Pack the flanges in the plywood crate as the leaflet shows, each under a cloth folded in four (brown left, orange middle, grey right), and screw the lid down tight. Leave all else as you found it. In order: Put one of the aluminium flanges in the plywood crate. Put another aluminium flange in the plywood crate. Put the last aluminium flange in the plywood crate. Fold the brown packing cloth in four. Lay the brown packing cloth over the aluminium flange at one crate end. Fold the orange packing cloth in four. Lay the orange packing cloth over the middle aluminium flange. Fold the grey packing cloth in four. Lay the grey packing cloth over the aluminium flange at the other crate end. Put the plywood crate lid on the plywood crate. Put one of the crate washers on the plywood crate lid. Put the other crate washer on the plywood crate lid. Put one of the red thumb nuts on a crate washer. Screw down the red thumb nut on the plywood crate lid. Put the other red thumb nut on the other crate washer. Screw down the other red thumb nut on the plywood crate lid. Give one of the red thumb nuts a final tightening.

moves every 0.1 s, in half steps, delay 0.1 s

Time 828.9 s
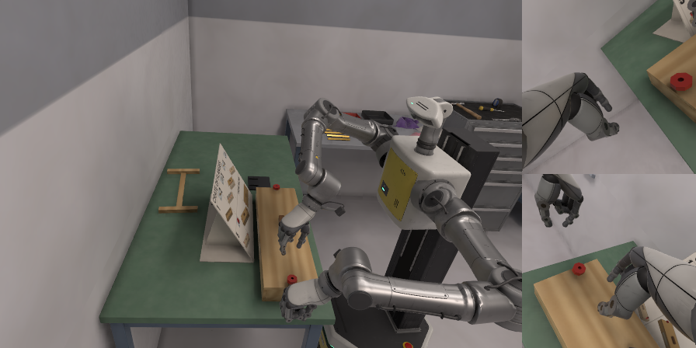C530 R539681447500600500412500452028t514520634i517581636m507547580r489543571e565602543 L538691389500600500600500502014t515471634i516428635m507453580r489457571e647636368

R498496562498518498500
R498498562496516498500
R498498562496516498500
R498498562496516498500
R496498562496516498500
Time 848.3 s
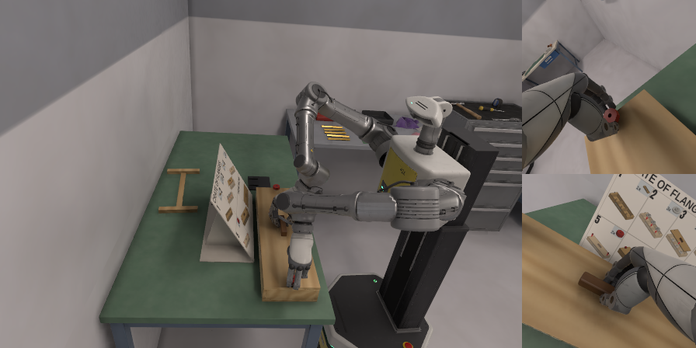C530 R535696492500599486400500494016t516534634i524565635m506566635r489566631e560598573 L539694424501600500524500597024t515469634i526430635m507429635r489454560e600603397

Rt497536484 L502498500500606502500t499487497e577496447
Rt497536484 L502498502502606500500t499487496
Rt497536484 L502498502502604500500t499487496
Rt497536484r500493497 L502498502502602502500t499487496e581516453
Rt497536484 L502498502502598500500t499487496
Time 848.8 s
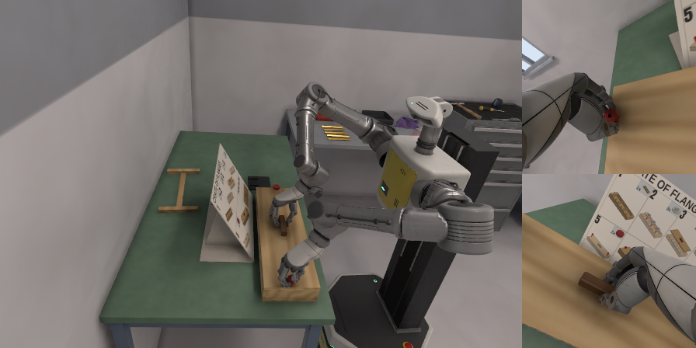C530 R535696492500599486400499494016t516534634i524565635m506566635r489566631e560598573 L539694424501600499594499535024t515469634i526430635m507429635r489454560e622604382

Rt497536484 L502498502502568502500t499487497
Rt497536484 Lt499487497
Rt497536484r500494498 L500498502502506502500t499487497
Rt497536484 Lt499487496
Rt497536484 L502498502502500500500t499486496
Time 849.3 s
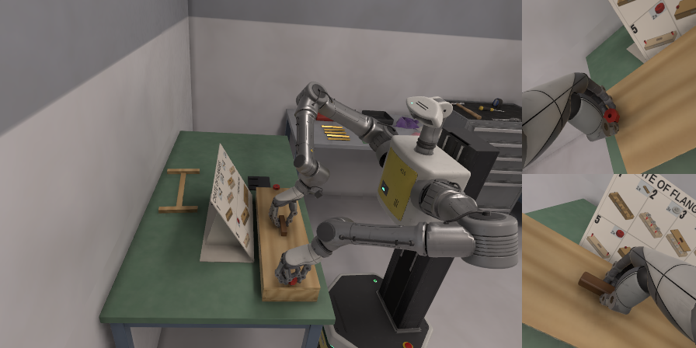C530 R535696492500599486400500494016t516534634i524565635m506566635r489566631e560598573 L539694424500600499600500505024t515470634i526430635m507430635r489454560e628606379

Rt497536484 Lt499486496
Rt497536484 Lt499488497m500505498
Rt497536484 Lt500495499i500503499m500502499
Rt497536484 Lt500501500i500499500m500499500
Rt497536484
Rt497536484 Lt500501500
Rt497536484 Li500499500m500499500
Rt497536484 Lt500502500i500498500m500498500
Rt497536484 Lt499505500i500494500m500494500r500501502
Rt496536484 Lt499505500r500502505
